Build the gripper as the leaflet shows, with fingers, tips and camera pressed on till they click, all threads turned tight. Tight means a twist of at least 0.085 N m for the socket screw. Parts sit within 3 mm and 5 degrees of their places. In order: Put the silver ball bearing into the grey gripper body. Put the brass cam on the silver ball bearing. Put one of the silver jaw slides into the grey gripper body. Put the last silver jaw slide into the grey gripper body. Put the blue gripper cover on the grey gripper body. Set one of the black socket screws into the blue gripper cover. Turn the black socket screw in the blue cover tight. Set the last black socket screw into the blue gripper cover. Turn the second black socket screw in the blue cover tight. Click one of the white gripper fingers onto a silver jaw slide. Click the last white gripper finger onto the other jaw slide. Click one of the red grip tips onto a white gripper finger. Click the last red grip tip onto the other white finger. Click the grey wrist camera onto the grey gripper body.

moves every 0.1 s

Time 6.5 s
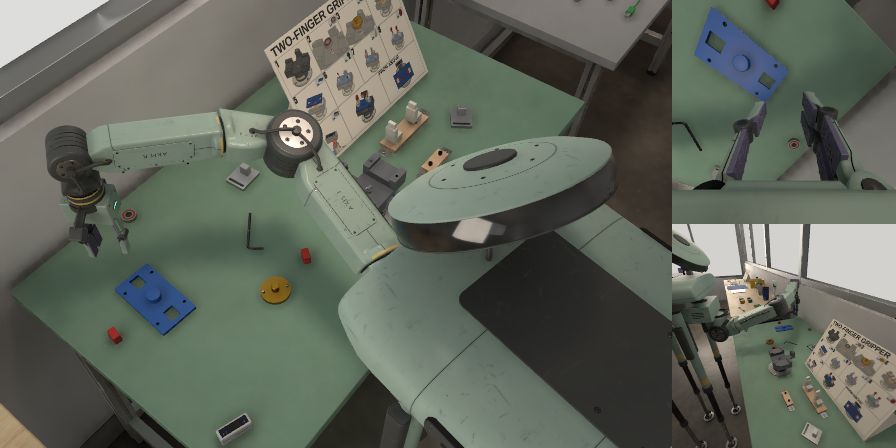C553 R392766439500600499400500508045e480719459

R494520547501522500500
R495519546500520500500
R495520546500518501500
R495521544501517501500
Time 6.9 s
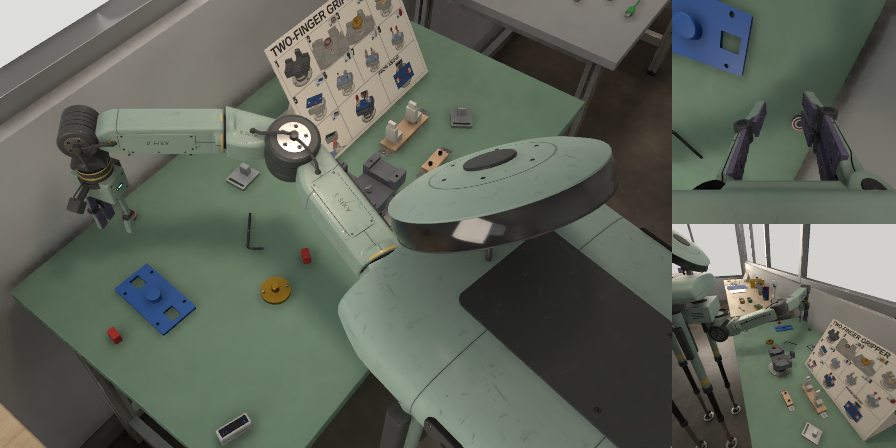C553 R390776462500600499409500542045e479725461

R496521537501513500500
R496521527501509500500
R497519518501506500500
R498514508500503501500
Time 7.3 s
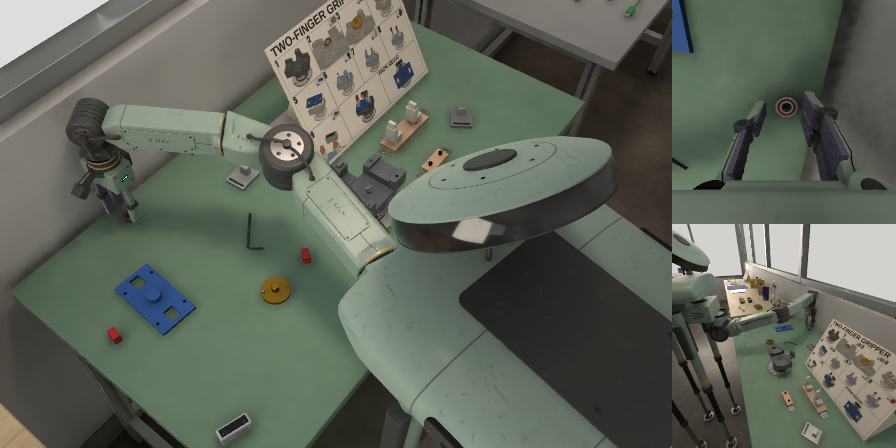C553 R388784475501600500417501555046e477730460

R499507502
R500502500501500500500
hold
hold
